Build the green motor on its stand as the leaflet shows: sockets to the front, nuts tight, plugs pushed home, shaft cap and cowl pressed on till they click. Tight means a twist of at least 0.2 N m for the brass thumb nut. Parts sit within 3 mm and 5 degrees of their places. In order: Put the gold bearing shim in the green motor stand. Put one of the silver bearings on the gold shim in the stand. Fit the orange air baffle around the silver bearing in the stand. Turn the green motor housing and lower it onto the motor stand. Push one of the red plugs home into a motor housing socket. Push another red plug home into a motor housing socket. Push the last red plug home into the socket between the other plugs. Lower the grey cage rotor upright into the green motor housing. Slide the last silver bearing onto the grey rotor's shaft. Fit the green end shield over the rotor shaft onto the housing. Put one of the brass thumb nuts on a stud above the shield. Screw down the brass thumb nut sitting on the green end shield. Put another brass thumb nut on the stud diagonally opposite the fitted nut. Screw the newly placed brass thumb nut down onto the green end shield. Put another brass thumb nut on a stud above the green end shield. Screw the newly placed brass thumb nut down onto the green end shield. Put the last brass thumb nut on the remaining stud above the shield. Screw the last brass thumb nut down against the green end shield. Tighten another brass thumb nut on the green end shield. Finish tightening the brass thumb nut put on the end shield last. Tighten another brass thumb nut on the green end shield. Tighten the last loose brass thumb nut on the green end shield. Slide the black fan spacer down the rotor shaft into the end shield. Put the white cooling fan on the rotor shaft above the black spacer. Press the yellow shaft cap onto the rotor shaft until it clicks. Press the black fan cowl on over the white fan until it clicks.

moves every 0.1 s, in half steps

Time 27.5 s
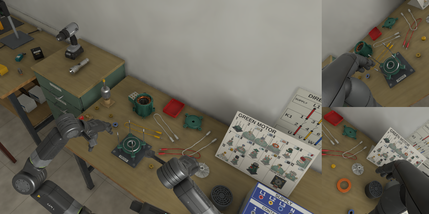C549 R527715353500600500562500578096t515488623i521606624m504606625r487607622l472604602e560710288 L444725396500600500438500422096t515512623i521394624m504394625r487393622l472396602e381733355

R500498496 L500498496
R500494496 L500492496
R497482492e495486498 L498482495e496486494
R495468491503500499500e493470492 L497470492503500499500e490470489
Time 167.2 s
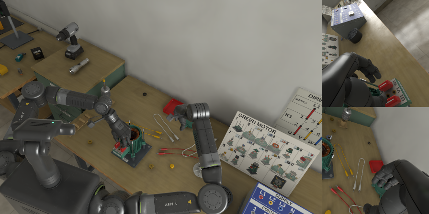C549 R531720418500600500474500597044t515517624i521576625m504576625r488577621l472579609e548699324 L461758416499600499419500559032t516480625i524433625m506433625r490459568l479461560e366703441

L410500549500502500500t499494499
L403524555
L405532556e414526492
L408536553499502502500t500499500
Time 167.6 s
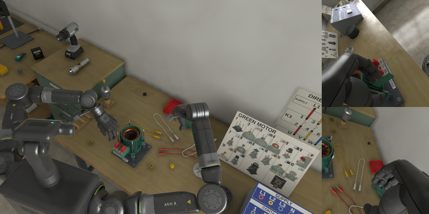C549 R530720418500600500474500597044t515517624i521576625m504576625r488577621l472579609e548699324 L442761427500600499419500559027t515474624i524433625m506433625r490459567l479461560e348707440

L408536553
L409538551502504501500
L408538553e429526477
L405538554e436520476
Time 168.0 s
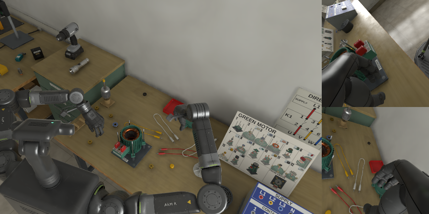C549 R530720418500600500474500597044t515517624i521576625m504576625r488577621l472579609e548699323 L423769438500600500421500561026t515474624i524433625m506433625r490459567l479461560e332714436

L407536555e444518474
L408536553499502502500e453518477
L408536553e460516477
L409540551500502500500e461518476
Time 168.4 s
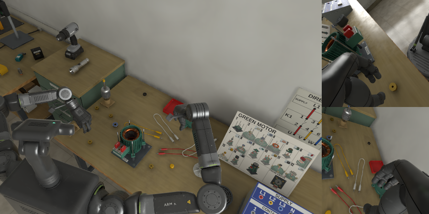C549 R530720418500600500474500597044t515517624i521576625m504576625r488577621l472579609e548699324 L404777450499600499421500561026t515474624i524433625m506433625r490459567l479461560e321718431

L411536552e468516479
L409538551502502501500e476514485
L417534548
L431528541
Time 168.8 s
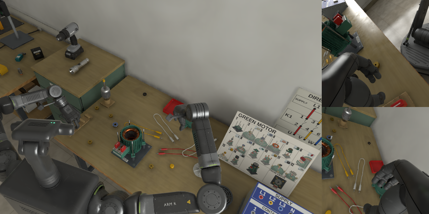C549 R530720418500600500474500597044t515517624i521576625m504576625r488577621l472579609e548699324 L385785460500600500422500562026t515474624i524433625m506433625r490459567l479461560e315721427

L452518529500502500500
L477508512
L495500502
hold
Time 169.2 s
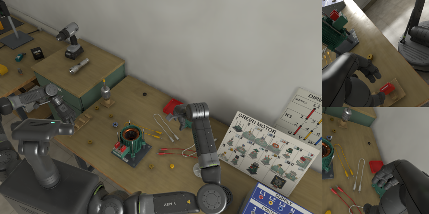C549 R530720418500600500474500597044t515517624i521576625m504576625r488577621l472579609e548699324 L379788464500600499422500563026t515474624i524433625m506433625r490459567l479461560e315722426

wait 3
L501498498
hold
L501498498
hold
hold
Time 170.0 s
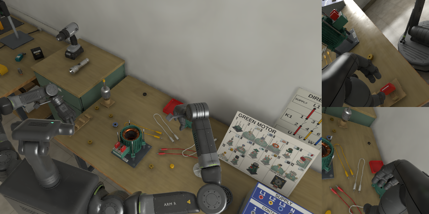C549 R530720418500600500474500597044t515517624i521576625m504576625r488577621l472579609e548699324 L379788464500600500422500563026t515474624i524433625m506433625r490459567l479461560e315722426

L496512498500492500500
L493528497502486501500
L493536497502488501500
L497532497
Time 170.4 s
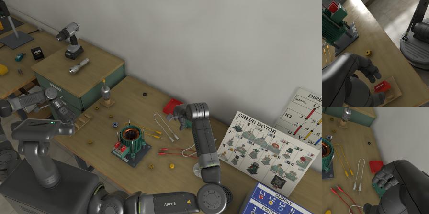C549 R530720418500600500474500597044t515517624i521576625m504576625r488577621l472579609e548699324 L378794464499600500418499557026t515474624i524433625m506433625r490459567l479461560e313724425

L501518498
L501506498
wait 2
Lt500498500i500502500m500503500
Lt500496500i500504500m500505500
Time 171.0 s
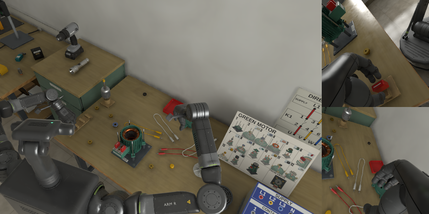C549 R530720418500600500474500597044t515517624i521576625m504576625r488577621l472579609e548699324 L379795464499600500418499557025t515473624i524433625m506433625r490459567l479461560e314725425

Lt500496500m500505500
Lt500496500i500504500m500505500
Lt500496500i500504500m500505500
Li500504500m500505500
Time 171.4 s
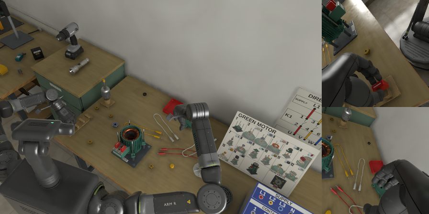C549 R530720418500600500474500597044t515517624i521576625m504576625r488577621l472579609e548699324 L379795464499600500418499557015t515468624i524438625m506440625r490459567l479461560e314725425

Lt500496500i500504500m500505500
Lt500496500i500504500m500506500
L498498499t500501500i500505500m500500499
Lt500496499i500501500m500502499r500500499
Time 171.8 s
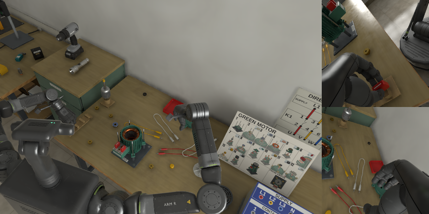C549 R530720418500600500474500597044t515517624i521576625m504576625r488577621l472579609e548699324 L379795464499600500418499557010t515468625i524442626m506443626r490459567l479461560e314725425

Lt500491497i499502499m500504498r500500497l500499498
Lt501489497m500505498l501500497
Lt501489497i499504498m499506497r500500497
Lt501491498r500500497l501500498
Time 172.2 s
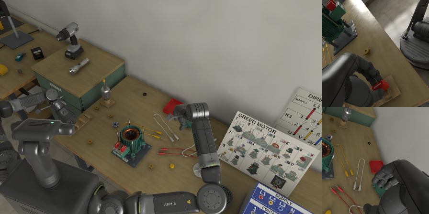C549 R530720418500600500474500597044t515517624i521576625m504576625r488577621l472579609e548699324 L378795464499600500418499557009t515466624i524442625m507443626r490460564l479461557e314725425

Lm499506498r500500497l500500498
Lm500505498r500500497l500500498
Lr500500497l500500498
L499494497
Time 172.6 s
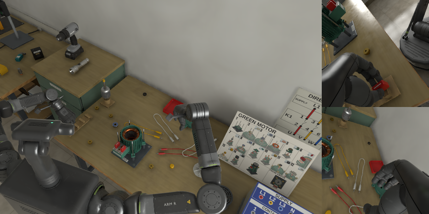C549 R530720418500600500474500597044t515517624i521576625m504576625r488577621l472579609e548699324 L379795464499600500418499557009t515467625i524442625m506444626r490460560l479461554e314725425

L499476497r500499497l500499498
L498458499e495480498
L500450500e496476498
L501454498t500490497r499499498l500499499
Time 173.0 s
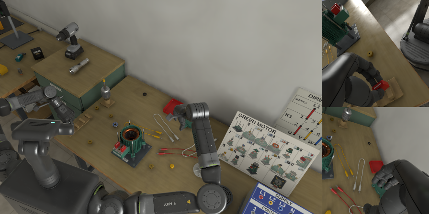C549 R530720418500600500474500597044t515517624i521576625m504576625r488577621l472579609e548699324 L378789464499600500418499557009t516467625i524442625m506444626r490459558l479460552e313722425

L499472497
hold
hold
L500498500r500499499l500499499
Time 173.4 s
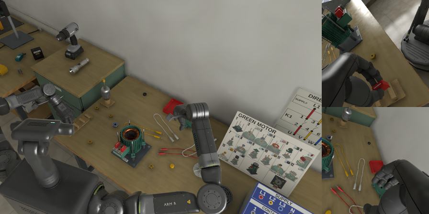C549 R530720418500600500474500597044t515517624i521576625m504576625r488577621l472579609e548699323 L378785464499600500418499557009t515467624i524442625m506443626r490458556l478459552e312721424

L503496497
L523486484
L546476470500502500500
L569466459
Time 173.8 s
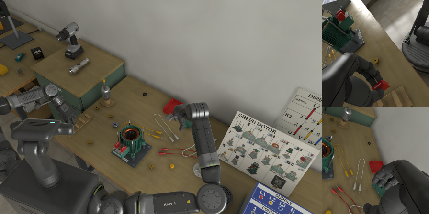C549 R530720418500600500474500597044t515517624i521576625m504576625r488577621l472579609e548699323 L385782460499600500419499558009t515467624i524442625m506443626r490457556l478458551e313720425

L583458452e521482516
L590454446500502500500e529480522
L589456444e534480522
L588456446e541480525
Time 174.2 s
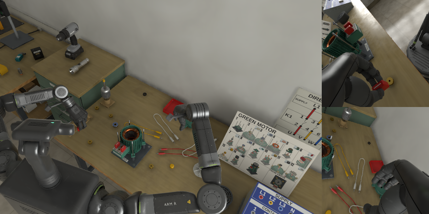C549 R530720418500600500474500597044t515517624i521576625m504576625r488577621l472579609e548699324 L404773450499600500419499559009t515467624i524442625m506443626r490457556l478458551e319717429

L590454446501502498500e548476526
L589458444e551482528
L590452446501502498500e558476526
L588456446e567472526
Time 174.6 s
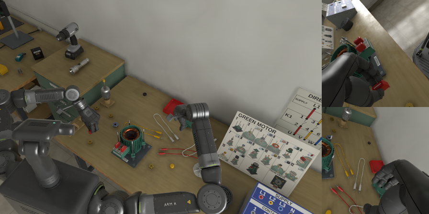C549 R530720418500600500474500597044t515517624i521576625m504576625r488577621l472579609e548699324 L423765439499600501420499560009t515467624i524442625m506443626r490457556l478458551e330712435

L587452447501502498500e571472523
L586458445e574472520
L588458446498502499500e582472517
L590458446500502500500e586468513
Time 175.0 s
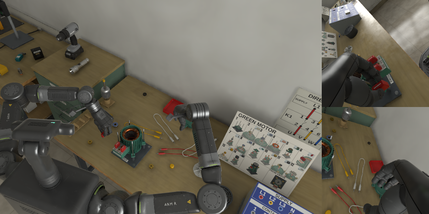C549 R530720418500600500474500597044t515517624i521576625m504576625r488577621l472579609e548699324 L442756428498600500421499561009t515467624i524442625m506443626r490457556l478458551e346705439

L588464446501502498500e589470507
L589480444501502498500e589476503
L580502450
L548530467
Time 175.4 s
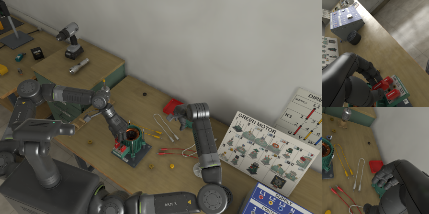C549 R531720418500600500474500597044t515517624i521576625m504576625r488577621l472579609e548699324 L460754417498600501422498562009t515467624i524442625m506443626r490457556l478458551e365701441

L517544488
L498532499
hold
L496500498
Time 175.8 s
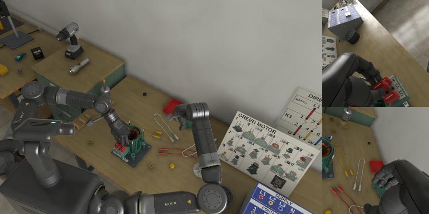C549 R530720418500600500474500597044t515517624i521576625m504576625r488577621l472579609e548699324 L461760417499600501421499562009t515467624i524442625m506443626r490457556l478458551e367704441

L496498498500502500500
hold
L498498499
hold
L496502498
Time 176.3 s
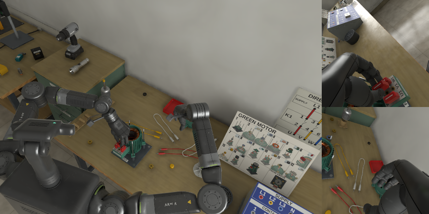C549 R530720418500600500474500597044t515517624i521576625m504576625r488577621l472579609e548699324 L461760417499600501422499563009t515467624i524442625m506443626r490457556l478458551e367705441

L496506500
L496508500i500503499
L497508501
L496508498
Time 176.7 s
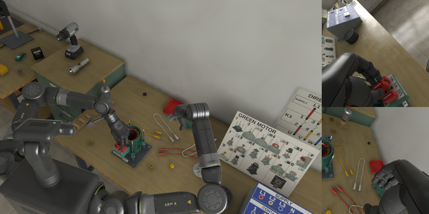C549 R530720418500600500474500597044t515517624i521576625m504576625r488577621l472579609e548699324 L461761417499600501422499563009t515466624i524442625m506443626r490457556l478458551e367706441

L496508498
L498508499
L498508499e503496499
L498508499e507496499
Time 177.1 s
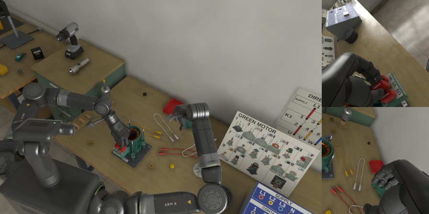C549 R530720418500600500474500597044t515517624i521576625m504576625r488577621l472579609e548699324 L460764417499600501422499563009t515466624i524442625m506443626r490457556l478458551e367706441

L496506498e504502500
L496506498
L498498499
hold
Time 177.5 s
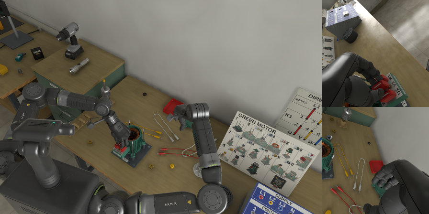C549 R530720418500600500474500597044t515517624i521576625m504576625r488577621l472579609e548699324 L461764417499600501422499563009t515466624i524442625m506443626r490457556l478458551e368706441

hold
L496498498
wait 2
Lt500494498i499502499m500504498
Lt500499500i500501500m500501500
Lt500501500i500499500m500499500
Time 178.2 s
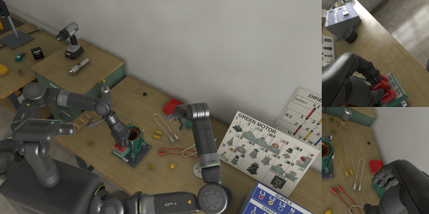C549 R530720418500600500474500597044t515517624i521576625m504576625r488577621l472579609e548699324 L461764417499600501422499563010t515467625i524441625m507443626r490457556l478458551e368706441

Lt500501500i500498500m500498500
Lt500502500i500498500m500498500
Lt500502500i500497500m500497500
Lt500503500m500496500
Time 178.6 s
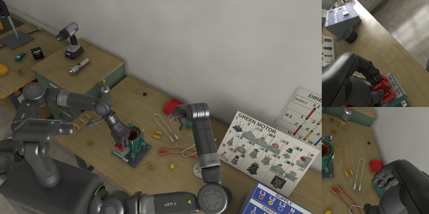C549 R530720418500600500474500597044t515517624i521576625m504576625r488577621l472579609e548699324 L461764417499600501422499563014t515469625i524438625m507441625r490457556l478458551e368706441

Lt500503500m500496500
Lm500496500
Lt500500499
Lt500499500m500498501
hold
Lm500500501
hold
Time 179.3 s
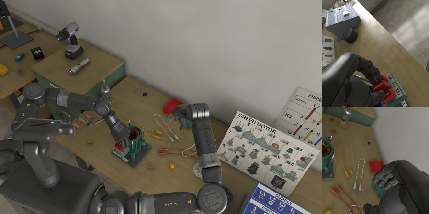C549 R530720418500600500474500597044t515517624i521576625m504576625r488577621l472579609e548699324 L461764417499600501422499563018t515470624i524437625m506438626r490457556l478458551e368706441

hold
L496490498
L496482498
L492480503m500498500r500501502l500501501
L485484509m500499499r500502506l501503503
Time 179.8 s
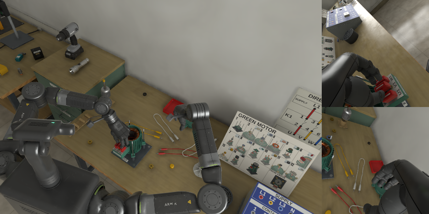C549 R530720418500600500474500597044t515517624i521576625m504576625r488577621l472579609e548699324 L460762417499600501422499563018t515470625i524437625m507437626r490458556l478458551e367705441

L482494511r500501505l500501504
L482502511r500501503l501502504
L489510506r500500502l501501505
L493512501i500499500r500500502l501501504
